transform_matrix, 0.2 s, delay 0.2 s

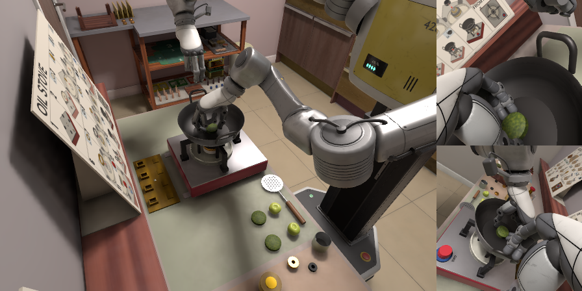R 512 -396 268, 0 0 -100, 19 98 0, 55, tips 13 15 134, 26 86 135, 7 86 135, -11 43 71. L 534 -232 170, -1 0 -100, -96 27 1, 36, tips 14 -24 134, 26 -75 135, 7 -75 135, -11 -45 66. Base. Camera 799 350 699, -32 -64 -69, -90 44 1
right matrix: -0.981 0.192 -0.001 0.512 0.192 0.981 0.002 -0.396 0.002 0.001 -1.000 0.268; gripper: 0.055; thumb: 0.013 0.015 0.134; index: 0.026 0.086 0.135; middle: 0.007 0.086 0.135; ring: -0.011 0.043 0.071
left matrix: -0.271 -0.963 -0.006 0.534 -0.963 0.271 0.003 -0.232 -0.001 0.006 -1.000 0.170; gripper: 0.036; thumb: 0.014 -0.024 0.134; index: 0.026 -0.075 0.135; middle: 0.007 -0.075 0.135; ring: -0.011 -0.045 0.066
base: 0.000 0.000 0.000

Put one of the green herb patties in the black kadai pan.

right matrix: -0.981 0.192 -0.001 0.512 0.192 0.981 0.002 -0.396 0.001 0.002 -1.000 0.268; index: 0.026 0.085 0.136; middle: 0.007 0.087 0.135
left matrix: -0.270 -0.963 -0.004 0.534 -0.963 0.270 0.001 -0.232 0.000 0.004 -1.000 0.161; gripper: 0.021; thumb: 0.012 -0.028 0.133; index: 0.025 -0.073 0.136; middle: 0.007 -0.073 0.134
